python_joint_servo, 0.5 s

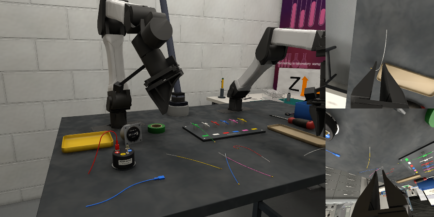R joints 2 -10 116 55 67 -48, 339 -254 118, 30 40 -87, -81 59 -1, 13. L joints 15 50 49 74 92 103, 544 133 54, 12 0 -99, -99 3 -12, 15. Camera 859 -524 252, -87 45 -22, 46 89 0
right.servo_j([0.036, -0.176, 2.017, 0.955, 1.174, -0.835])
right.gripper.move(0.013)
left.servo_j([0.258, 0.868, 0.861, 1.298, 1.599, 1.801])
left.gripper.move(0.015)

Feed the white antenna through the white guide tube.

right.gripper.move(0.014)
left.servo_j([0.257, 0.876, 0.899, 1.291, 1.597, 1.809])
